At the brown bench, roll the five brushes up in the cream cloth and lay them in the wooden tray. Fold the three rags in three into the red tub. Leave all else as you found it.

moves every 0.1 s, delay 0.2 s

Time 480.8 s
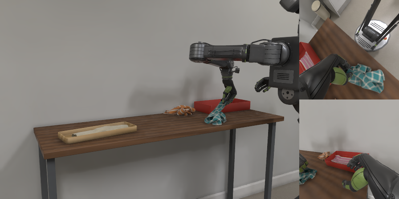C509 R684557695430566471449483584044t515517624i521576625m504577626r487578622l473579610e800510666 L613569647451586485418449474000t515456622i521443625m504444624r488449621l472447610e565499599

L500477503503495495500
L500477503503495495500e498491492
L501476503502495495500e498491493
L501476503502495495500e499491494
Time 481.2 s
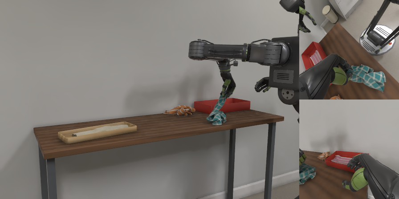C509 R684557695431566471449483584044t515517624i521576625m504577626r487578622l473579610e800510666 L614559649459590485417456466000t515455622i521443625m504444624r488449621l472447610e564496595

L501477504502494495500
L501477504502494495500
L501476504503495495500
L502476504503494496500
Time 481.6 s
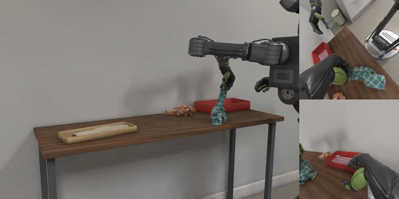C509 R684557695431566471449483584044t515517624i521576625m504577626r487578622l473579610e800510666 L615549651467593485417464458000t515455622i521443625m504444624r488449621l472447610e563492592

L502476504502494496500
L502476504502494496500
L503477504503494496500
L503477504503494496500
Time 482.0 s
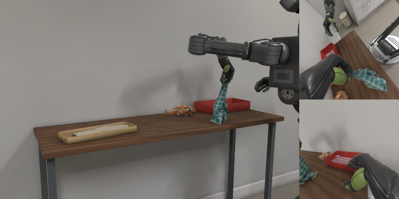C509 R684557695431566471449483584044t515517624i521576625m504577626r487578622l473579610e800510666 L616539654474596486419471450000t515455622i521443625m504444624r488449621l472447610e563490590

L503477504503494496500e501492498
L504477505502494496500e501491499
L505477506503494496500e502491500
L506478506503494497500
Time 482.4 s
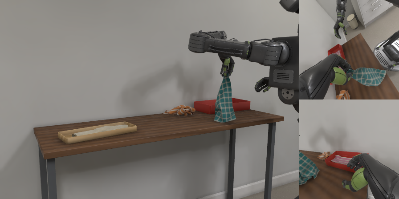C509 R684557695431566471449483584044t515517624i521576625m504577626r487578622l473579610e800509666 L617530656481597487422478441000t515455622i521443625m504445624r488449621l472447610e563487589

L506479505503493497500
L507478506502493497500
L508478506503493497500
L508479506503493497500
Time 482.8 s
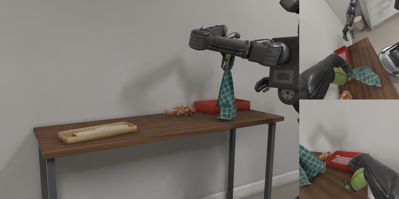C509 R684557695431566471449483584044t515517624i521576625m504577626r487578622l473579610e800510666 L620520659487599490428484433000t515455622i521443625m504445624r488449621l472447610e564483590

L508479506503493498500
L508479507503493498500
L508479507503493498500
L508479506503493497500e505487503
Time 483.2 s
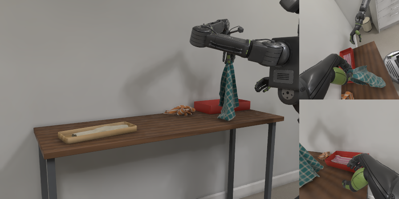C509 R684557695431566471449483584044t515517624i521576625m504577626r487578622l473579610e800510666 L624512663492599493435489425000t515455622i521443625m504445624r488449621l472447610e566479592

L508480506503493498500
L507481506502493498500
L507482505502494498500
L506484504502495498500
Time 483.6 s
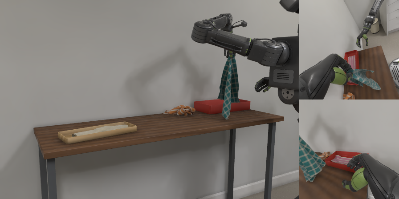C509 R684557695430566471449483584044t515517624i521576625m504577626r487578622l473579610e800509666 L628503666496600496443494418000t515455622i521443625m504445624r488449621l472447610e568474594

L505486504502495498500
L504487503502496499500
L504489502502497499500
L503490502502497499500
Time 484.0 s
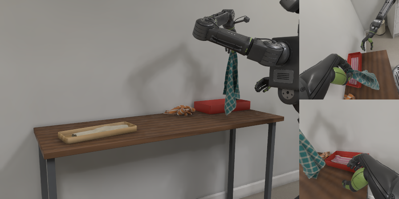C509 R684557695430566471449483584044t515517624i521576625m504577626r487578622l473579610e800510666 L630497669498600498449498414000t515455622i521443625m504445624r488449621l472447610e570471595

L502492502501497499500
L502494501
L501497499500499500500
hold
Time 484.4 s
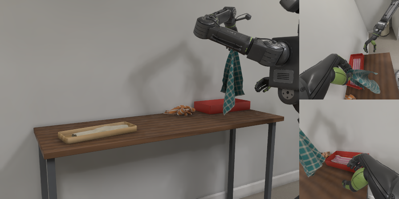C509 R684557695430566471449483584044t515517624i521576625m504577626r487578622l473579610e800510666 L631494670500600500452499412000t515455622i521443625m504445624r488449621l472447610e571469596

hold
hold
hold
hold
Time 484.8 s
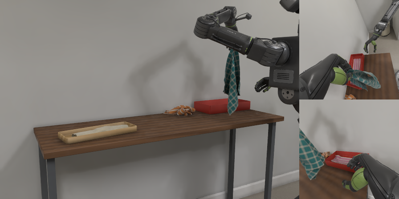C509 R684557695430566471449483584044t515517624i521576625m504577626r487578622l473579610e800510666 L632494670499600500452499412000t515455622i521443625m504445624r488449621l472447610e571469596

L500499499
hold
hold
hold
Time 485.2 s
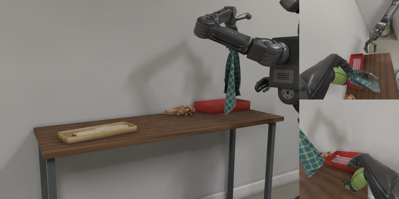C509 R684557695430566471449483584044t515517624i521576625m504577626r487578622l473579610e800510666 L632494670499600500452499412000t515455622i521443625m504445624r488449621l472447610e571469596

hold
hold
hold
hold
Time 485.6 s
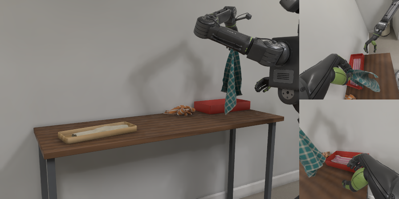C509 R684557695430566471449483584044t515517624i521576625m504577626r487578622l473579610e800510666 L632494670499600499452499412000t515455622i521443625m504445624r488449621l472447610e571469596

hold
hold
hold
hold
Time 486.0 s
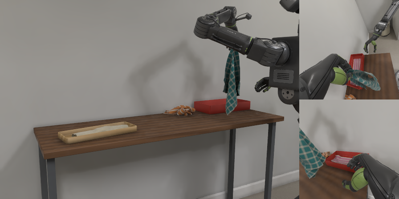C509 R684557695430566471449483584044t515517624i521576625m504577626r487578622l473579610e800510666 L632494670499600499452499412000t515455622i521443625m504445624r488449621l472447610e571469596

hold
hold
hold
hold
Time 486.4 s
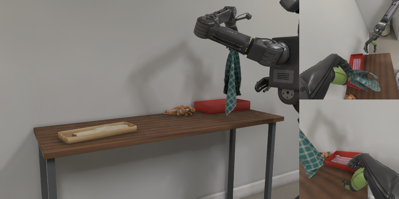C509 R684557695430566471449483584044t515517624i521576625m504577626r487578622l473579610e800510666 L632494670499600500452499412000t515455622i521443625m504445624r488449621l472447610e571469596

hold
hold
hold
hold
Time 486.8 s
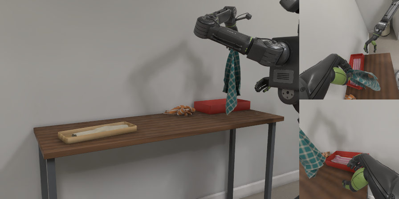C509 R684557695430566471449483584044t515517624i521576625m504577626r487578622l473579610e800510666 L632494670499600500452499412000t515455622i521443625m504445624r488449621l472447610e571469596

hold
hold
hold
hold
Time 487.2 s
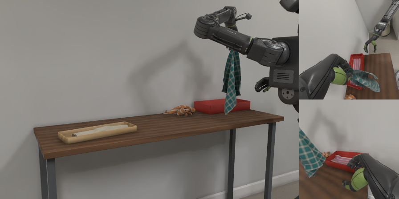C509 R684557695430566471449483584044t515517624i521576625m504577626r487578622l473579610e800510666 L632494670499600500452499412000t515455622i521443625m504445624r488449621l472447610e571469596

hold
hold
hold
hold
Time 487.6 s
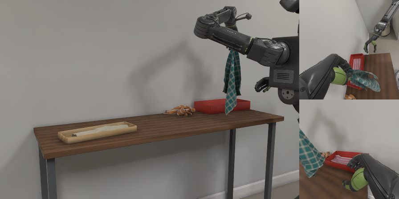C509 R684557695430566471449483584044t515517624i521576625m504577626r487578622l473579610e800510666 L632494670499600500452499412000t515455622i521443625m504445624r488449621l472447610e571469596

hold
hold
hold
R498499499t500502500i500498500m500497499r500497500l500498500 L499499498501499500500
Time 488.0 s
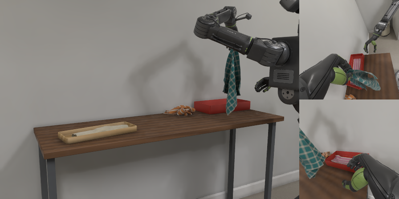C509 R684557695430566471449483584044t515517624i521576625m504577626r487578622l473579610e800510666 L632494670499600500452499412000t515455622i521443625m504445624r488449621l472447610e571469596

R497498499500500501500t501505500m500498500l500497500 L499499499501497500500
R496498498499501501500t500501500i499500500m500499500 L499499499500496500500
R496498497499502501500t500506500i500498500m500499500 L499499499500495500500
R495498497499502500500t500499500i500499500 L498499499500493500500
R494498497499502500500 L498499499500492500500
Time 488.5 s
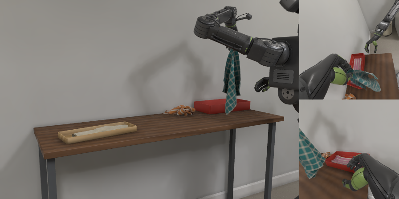C509 R683557695430565471450483585040t515520624i521575625m504575625r487575622l473577610e799511666 L631494670500600500456500410000t515455622i521443625m504445624r488449621l472447610e571469595

R492498496499503501500 L498499499500492500500
R491498496499504501500 L498499499500491500500e503492496
R491498497499504501500 L498499500500489500500
R490497497499504502500 L497498500501488500500
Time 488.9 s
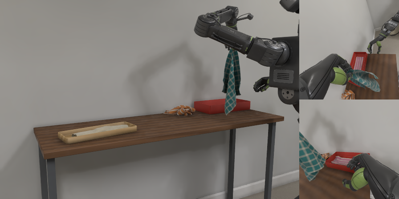C509 R680556694428564473453484587039t515520624i521574625m504574625r487575622l473577610e798515667 L631494671500600500467499406000t515455622i521443625m504445624r488449621l472447610e572466594

R489497496498504502500 L497499500501487500500
R490497496498504501500 L497499500500487500500
R490497496499504501500 L497499499500487500500
R489497496499504501500 L497499500500487500500
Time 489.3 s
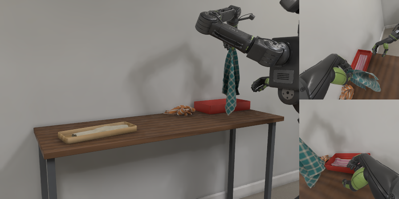C509 R676555693425561476459485590039t515520624i521574625m504574625r487575622l473577610e795520668 L629494671500600500485500401000t515455622i521443625m504445624r488449621l472447610e574463594

R489497496498504501500e491510505 L497499500500487500500
R489498496498504502500e491510505 L498499500500487500500
R489498497499504502500 L497499499500488500500
R490498496499504501500 L497499499500488500500
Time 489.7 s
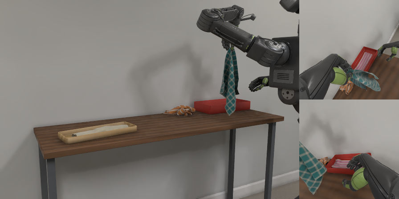C509 R671554692422559479465487593040t515520624i521574625m504574625r487575622l473577610e792525670 L628494672500600500505500400000t515455622i521443625m504444625r488449621l472447610e576460594

R489496496498505501500 L498498500500487500500
R489497496498505501500 L498499500500487500500
R490497496499504501500 L497499500500487500500
R490497496499504502500 L497499500500487501500
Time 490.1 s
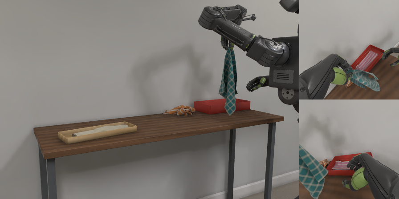C509 R666553691420557483472489595040t515520624i521574625m504574625r487575622l473577610e787531671 L627494672500600500523500403000t515455622i521443625m504444625r488449621l472447610e578457595

R489497496498504502500 L497499499500487501500e508490502
R489498496498504501500 L498499499501488500500
R489497496499504501500 L498499500501488500500
R489497496499504501500 L497499500500487500500
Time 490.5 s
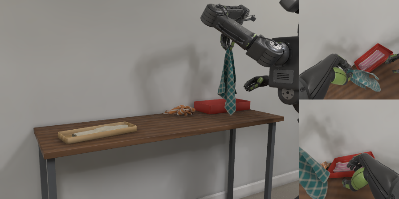C509 R662553690417555487478491597040t515520624i521574625m504574625r487575622l473577610e782537672 L626494672500600500542500409000t515455622i521443625m504444625r488449621l472447610e581454596

R489497496499505502500 L497499500500487500500
R490497496498505502500 L497499500500487500500
R490497496498504501500 L498499500500487500500
R489497496499504501500 L498499499500487500500
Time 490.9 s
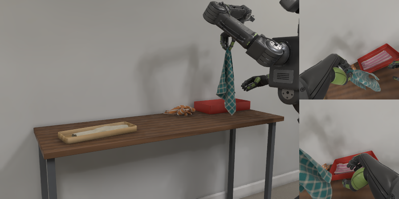C509 R657552689415553491485492599040t515520624i521574625m504574625r487575622l473577610e776543673 L625494673500600500558500419000t515455622i521443625m504444625r488449621l472447610e585451599

R489498496499504501500 L498499499500488500500
R489498496498504501500 L497499500500488500500e510493504
R489497496498504502500 L497499500500487500500
R490497496499504502500 L498499499500487500500
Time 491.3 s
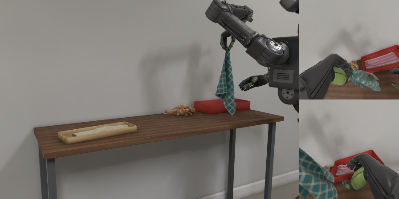C509 R652551688414551495491494599040t515520624i521574625m504574625r487575622l473577610e768548673 L623494674500600500573500431000t515455622i521443625m504444625r488449621l472447610e588449601

R490497496499505501500 L498499500500488500500
R490498496498504501500e482507501 L498499500500488500500
R490498497498504501500 L498499500500489500500
R491497498499504501500 L498499499500490500500
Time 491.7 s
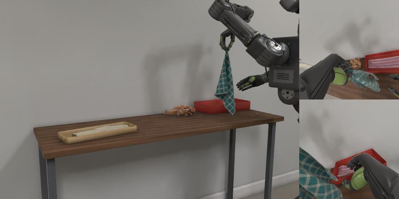C509 R648550687413549500498497600040t515520624i521574625m504574625r487575622l473577610e761553673 L622494674500600500584500446000t515455622i521443625m504444625r488449621l472447610e592447603

R492497497499503501500 L498499499500491500500
R494498497499502501500 L499499499500492500500
R495498497500502501500 L499499500500493500500e507496503
R495498497500502501500 L499499500500494500500e508493500
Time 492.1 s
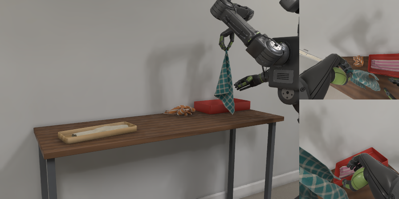C509 R644549687412548503503499600040t515520624i521574625m504574625r487575622l473577610e755556673 L621494674500600500591500460000t515455622i521443625m504444625r488449621l472447610e595446605

L500499499500496500500
R498499499499501500500 L500499499500497500500e506495499
L500499499e505496498
R499498499
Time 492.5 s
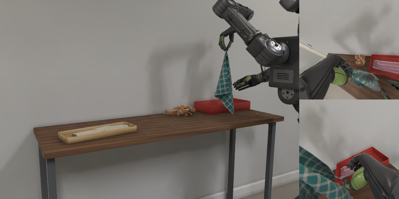C509 R642549686412547505505500600040t515520624i521574625m504574625r487575622l473577610e752557672 L621494675501600500594500467000t515455622i521443625m504444625r488449621l472447610e598444605

hold
hold
hold
hold
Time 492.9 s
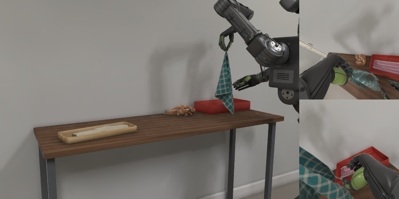C509 R642549686412547505506501600040t515520624i521574625m504574625r487575622l473577610e751557672 L621494675500600500595500468000t515455622i521443625m504444625r488449621l472447610e598443605

hold
R500500499t500505500i500495500m500495500r500495500l500496500
R498501499501501501500
R496502498501502502500m500495500r500495500
R495502497500503502500t500501500i500499500m499500500r500497500l500497500
R495503498500503502500t501508498i500496499m500498499
R494503499501503503500t500503500i500498500m500499500
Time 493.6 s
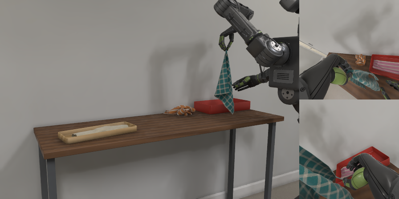C509 R640550686411545507508500600030t515524624i521569625m504569625r487569622l473573610e750559671 L621494675500600500595500468000t515455622i521443625m504444625r488449621l472447610e598443605

R494503498501503503500t501510498i500495499m500496499
R494504498500503503500t499497501i500502501m500501501
R494504498500503503500i500501501m500500501
R493503498501503502500
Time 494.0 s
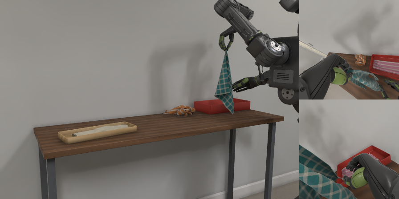C509 R638552686410541512513500599020t516531623i521566625m504567625r487568622l473571610e747562667 L621494675500600500595500468000t515455622i521443625m504444625r488449621l472447610e598443605

R492503499501503502500e491504496
R492504499500503502500e491503497
R492504500
R491504500500501501500
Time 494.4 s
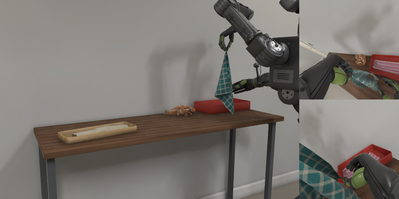C509 R634553686409538516517500599027t515526624i521567626m504568626r487568622l473571610e743564665 L621494675500600500595500468000t515455622i521443625m504444625r488449621l472447610e598443605

R490503501
R489504501
R490503501
R492502500
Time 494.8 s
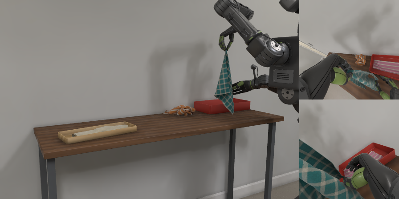C509 R630556687409537517518500598027t515526624i521567626m504568626r487568622l473571610e739565664 L621494675500600500595500468000t515455622i521443625m504444625r488449621l472447610e598443605

R494501500
R496501500
hold
hold
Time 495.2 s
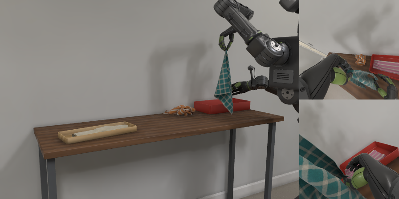C509 R627557687409537517518500598027t515526624i521567626m504568626r487568622l473571610e736566664 L621494675501600500595500468000t515455622i521443625m504444625r488449621l472447610e598443605

hold
hold
hold
R501499500
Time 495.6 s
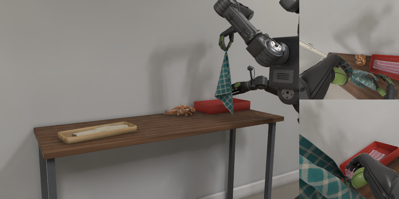C509 R626557687409537517518500598027t515526624i521567626m504568626r487568622l473571610e736566664 L621494675501600500595500468000t515455622i521443625m504444625r488449621l472447610e598443605

hold
hold
hold
hold
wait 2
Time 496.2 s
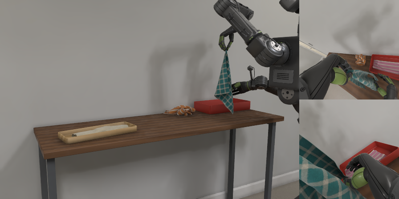C509 R627557687409537517518500598027t515526624i521567626m504568626r487568622l473571610e737566664 L621494675501600500595500468000t515455622i521443625m504444625r488449621l472447610e598443605

hold
R500499498t500505500i500493499m500494499r500495500l500495500
R500499497
R499499496t500505500i500494500m500494500r500495500l500495500
R499499496t500504500i500496500m500496500r500495500l500494500
R499499496t500504500i500496500m500496500r500495500l500494500
